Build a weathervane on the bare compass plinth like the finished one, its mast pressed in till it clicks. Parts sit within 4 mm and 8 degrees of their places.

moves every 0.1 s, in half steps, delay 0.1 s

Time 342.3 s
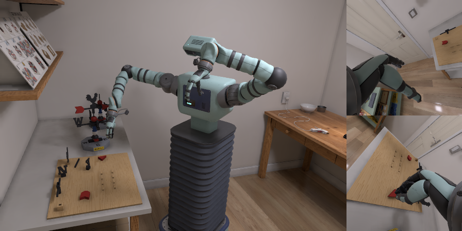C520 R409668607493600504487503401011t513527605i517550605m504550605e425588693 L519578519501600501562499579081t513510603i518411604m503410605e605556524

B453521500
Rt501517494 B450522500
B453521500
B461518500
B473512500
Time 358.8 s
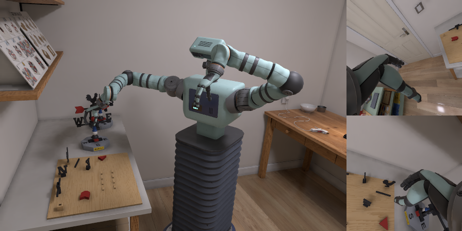C520 R387641585493597478403498522029t512518605i517560606m504560605e426593663 L526577499500600500562500579081t513510603i518411604m503410605e611556503

R498556443501494498500
R498570445501494498500
R500578455500496500500
R502580470
R501580480
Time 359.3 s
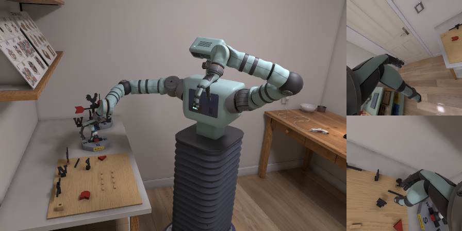C520 R385658571497598479402500518029t512518605i517560606m504560605e424606650 L526577498500600500562500579081t513510603i518411604m503410605e611557503

R502570487
R501558494
R501544498
R503532499
R502514501
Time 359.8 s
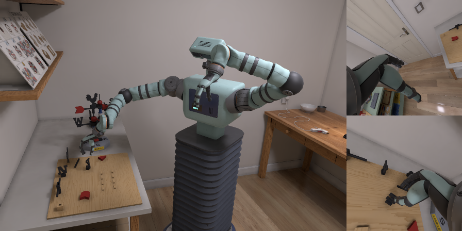C520 R385677567497598479402500517029t512518605i517560606m504560605e425617644 L526577498500600500562500579081t513510603i518411604m503410605e611557503

hold
hold
hold
R502512501
R503528499
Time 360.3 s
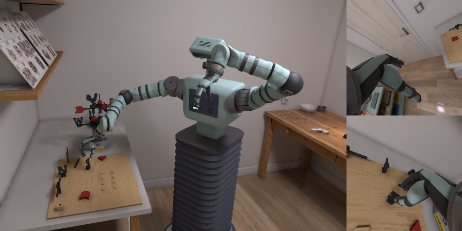C520 R385679567496598479402500517029t512518605i517560606m504560605e426618644 L526577498500600500562500579081t513510603i518411604m503410605e611556503

R503534499
R500534500
R502532501
R501528503e504510488
R502528501
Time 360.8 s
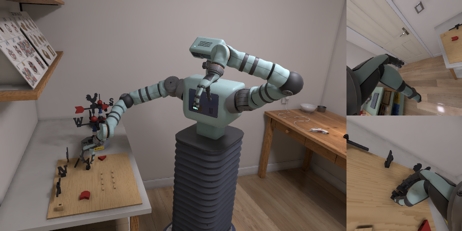C520 R385690567496598479402500517029t512518605i517560606m504560605e427624641 L526577498500600500562500579081t513510603i518411604m503410605e611556503

R502528501
R502526501
R502522501
R501512503
hold
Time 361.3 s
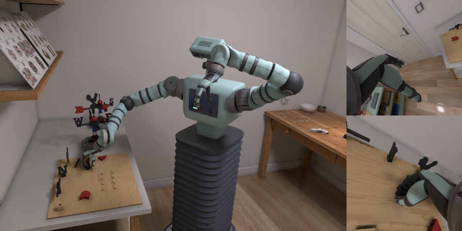C520 R385697567496598479402500518029t512518605i517560606m504559605e429627640 L526577498500600500562500579081t513510603i518411604m503410605e611556503

R504498502
hold
Rt500505500i500496500m499498500
Rt500507500i500494500m500495500
hold
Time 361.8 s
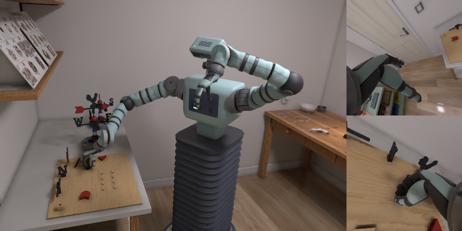C520 R385697567496598479402500517026t513520605i517558606m504559605e429627640 L526577498500600500562500579081t513510603i518411604m503410605e611556503

Rt500506500i500494500m500495501
Rt500505500i500494500m500496501
Rt500505500i500494500m500495500
Rt500501500i500498500m500494500
Ri500499499m500496499
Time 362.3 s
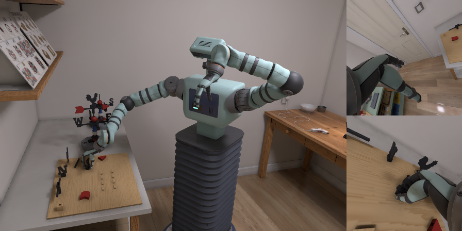C520 R385697567496598479402500518013t512526605i517552606m504553606e429627640 L526577498500600500562500579081t513510603i518411604m503410605e611556503

Rt501509497i500494498m500498499
Rt501516495i500490497m500498499
R502496501t502520493i500487496m500496498
R502480501
R502458501m500495498
